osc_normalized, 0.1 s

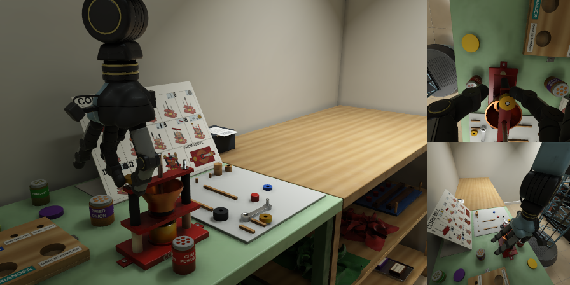R 710 5 175, 0 0 -100, 93 -37 0, 35, tips 0 -29 175, 30 122 159, 0 29 178, -30 125 157. Camera 320 546 431, 37 -89 -28, -92 -38 -1

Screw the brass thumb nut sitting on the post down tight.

[-0.002, -0.040, 0.003, 0.000, 0.000, 0.000, 0.71, 0.000, 0.000, 0.000, 0.000, -0.007, 0.001, 0.000, 0.000, 0.000, 0.000, 0.000, 0.000]
